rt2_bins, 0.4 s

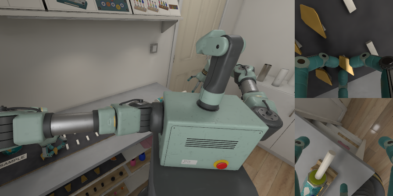R 723 -207 137, 29 24 -93, -71 -59 -38, 139, tips 0 -77 147, 67 39 146, -67 38 146. L 98 668 19, 0 0 -100, 58 -81 0, 21, tips 0 19 133, 16 -9 133, -14 -10 133. Base. Camera -335 196 659, 84 0 -54, 3 -100 5

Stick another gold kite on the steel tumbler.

0 128 128 128 128 128 128 5 128 128 128 128 128 128 128 128 128 131 124 141 129 128 124 246 128 127 128 129 128 128 126 128 129 128 128 128
